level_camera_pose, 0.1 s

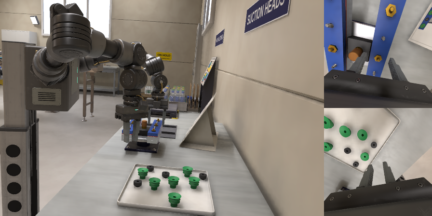R -91 284 944, 0 100 0, -74 0 -67, 27. L -8 319 1371, 0 100 0, 100 0 -9, 61. Base. Camera 450, 1 18 98, 100 -7 0
R477571486500600500426500433027 L498580593500600500600500491061 B500500500

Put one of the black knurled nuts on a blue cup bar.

L497574600500600500600500491061
